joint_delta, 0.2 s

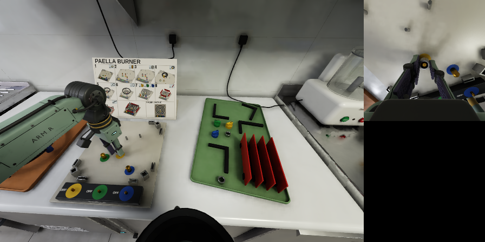R joints -104 106 79 119 -109 -91 9, 530 271 50, 0 0 -100, -44 -90 0, 23. Torso joints 615. Base. Head 3 43. Camera 239 4 488, 73 4 -68, 5 -100 0

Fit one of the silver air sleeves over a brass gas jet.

R499498515507510514499477 B500500500 E501500
